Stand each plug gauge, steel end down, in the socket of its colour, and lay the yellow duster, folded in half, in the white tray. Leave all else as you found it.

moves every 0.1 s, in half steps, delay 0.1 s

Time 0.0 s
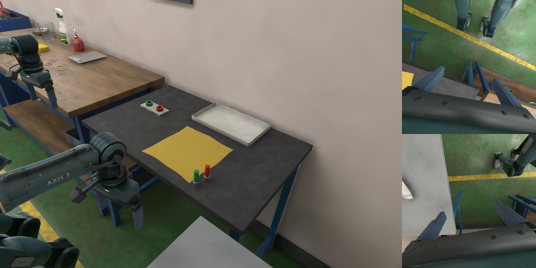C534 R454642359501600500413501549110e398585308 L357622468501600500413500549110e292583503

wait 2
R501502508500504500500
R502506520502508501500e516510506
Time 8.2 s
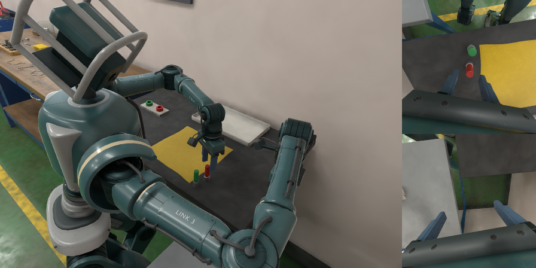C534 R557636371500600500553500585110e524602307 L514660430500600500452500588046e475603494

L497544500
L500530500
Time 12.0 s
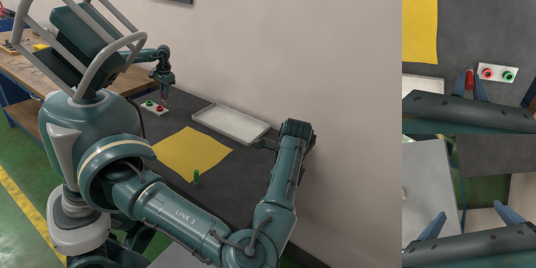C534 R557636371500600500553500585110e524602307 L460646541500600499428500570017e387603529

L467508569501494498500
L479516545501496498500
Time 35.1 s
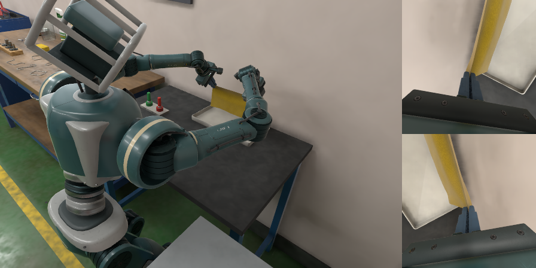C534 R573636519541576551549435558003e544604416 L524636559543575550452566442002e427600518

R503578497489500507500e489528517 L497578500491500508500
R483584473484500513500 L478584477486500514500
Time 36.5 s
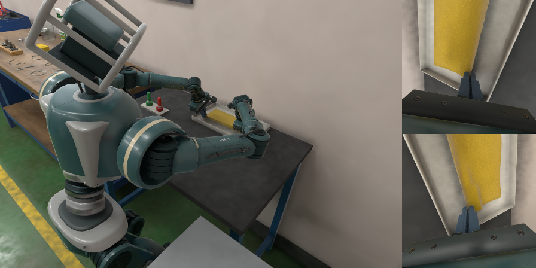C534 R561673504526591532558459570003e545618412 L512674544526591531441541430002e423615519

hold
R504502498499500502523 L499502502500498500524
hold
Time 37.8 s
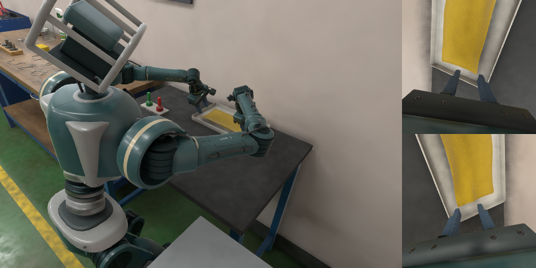C534 R559660501526591532558459570040e547614409 L509660542526591531442541430040e420610520

R450452441e521476455 L450450441
R447460436e519482451 L447458436
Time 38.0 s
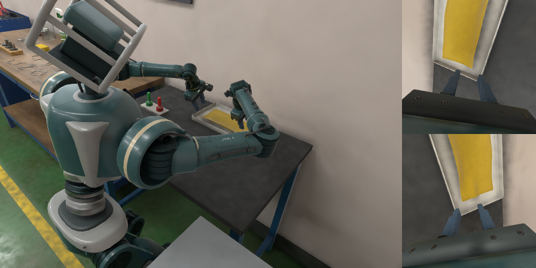C534 R554654495526591532558459570040e550611405 L505654536527591531442541430040e416606522

R451466439e515486460 L450464441
R461474450e511486468 L460472451
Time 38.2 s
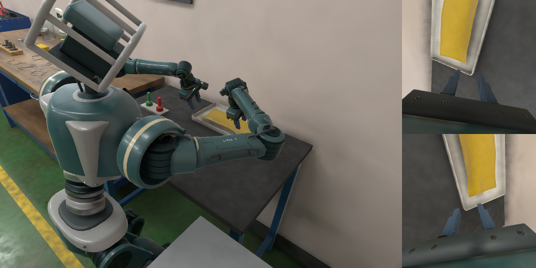C534 R549650488526591532558459570040e552609400 L499650529527591532442541430040e411604524

R473482467e506492479 L473482467
R486492483 L487492484
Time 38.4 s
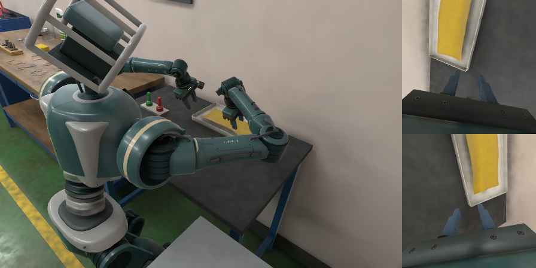C534 R545647484526591532558459570040e553607396 L495647525527591532442541430040e408602525

hold
hold
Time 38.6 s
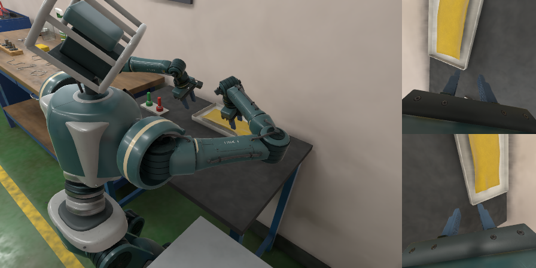C534 R544646482526591532558459571040e553607395 L494646524527591532442541430040e407602525

hold
R500500500
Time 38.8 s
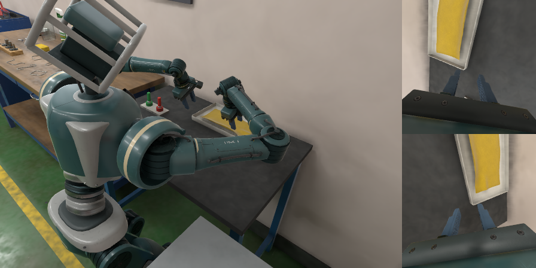C534 R544646482526591532558459571040e553607395 L494646524526591531442541430040e407602525

hold
hold
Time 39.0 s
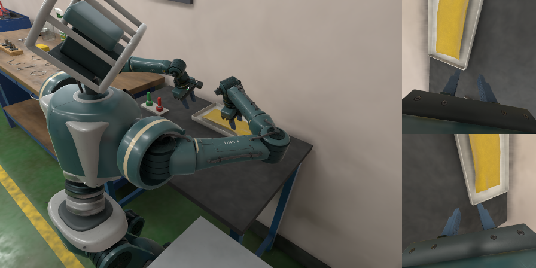C534 R544646482526591531558459571040e553607395 L494646524526591531442541430040e407602525

hold
hold
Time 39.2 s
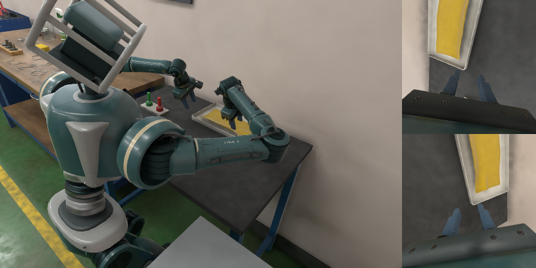C534 R544646482526591531558459571040e553607395 L494646524526591531442541430040e407602525

hold
hold
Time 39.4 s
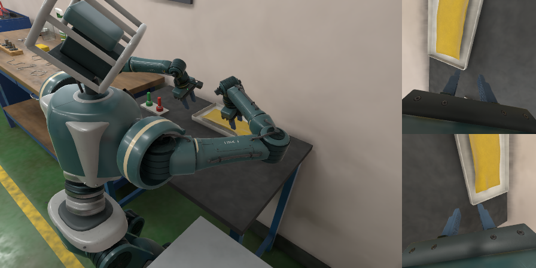C534 R544646482526591531558459571040e553607395 L494646524526591531442541430040e407602525

done
